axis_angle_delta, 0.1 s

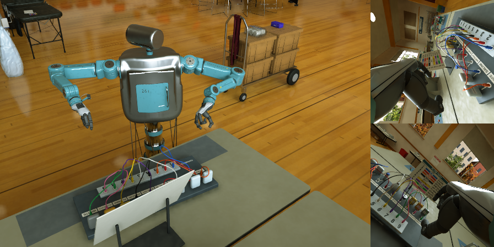R 472 -351 348, 33 16 -93, 84 39 37, 39, tips 15 9 115, 15 84 117, 6 44 74. L 491 252 300, 63 14 -77, -51 82 -27, 38, tips 15 -11 114, 15 -83 115, 6 -44 74. Base. Camera 1916 -101 1244, -84 14 -53, 17 99 0

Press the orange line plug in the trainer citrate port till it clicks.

right position: 0.0 0.0 0.0; gripper: 4.0; thumb: 0.0 0.0 0.0; index: 0.0 -0.1 -0.1; middle: 0.0 0.0 0.0
left position: -0.5 2.3 1.1; rotation: -0.68 0.42 0.60 9.9; gripper: 3.9; thumb: -0.1 0.1 0.1; index: 0.0 -0.1 0.1; middle: 0.0 0.0 0.0
base: 0.0 0.0 0.0
